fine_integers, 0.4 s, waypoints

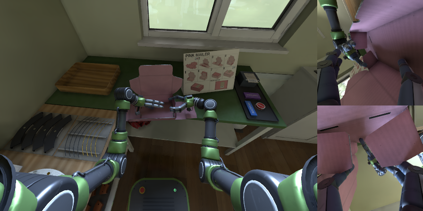R 586 -83 87, -6 99 -16, -99 -4 12, 76, tips 0 -46 146, 12 47 147, -12 46 147. L 571 16 77, 4 -89 -46, 44 43 -79, 126, tips 0 76 145, 12 -74 147, -12 -74 147. Base. Head 0 52. Camera 103 -1 688, 62 0 -79, 0 -100 0
58614,-8312,8652,-13093,13890,12541,7564,0,-4613,14551,1152,4740,14674,-1151,4583,14685,57133,1557,7687,5318,24200,-14501,12610,0,7566,14503,1152,-7407,14654,-1151,-7407,14654,0,0,0,9,9090

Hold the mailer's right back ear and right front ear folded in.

59202,-7115,6867,-12986,13836,12161,7629,0,-4763,14552,1152,4519,14671,-1152,4593,14683,56937,1528,6578,4942,24398,-14955,12610,0,9559,13366,1151,-7410,14652,-1152,-7410,14652,-3,-3,1,11,9093
